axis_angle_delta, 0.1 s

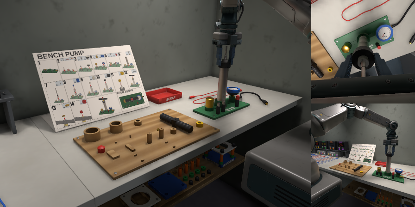R 601 -237 199, 0 0 -100, -26 -96 0, 48. Base. Camera -61 591 386, 77 -54 -34, -58 -81 0

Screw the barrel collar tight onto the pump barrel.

position: 0.0 0.0 0.1; rotation: -0.03 -0.02 -1.00 2.2; gripper: 3.8
base: 0.0 0.0 0.0
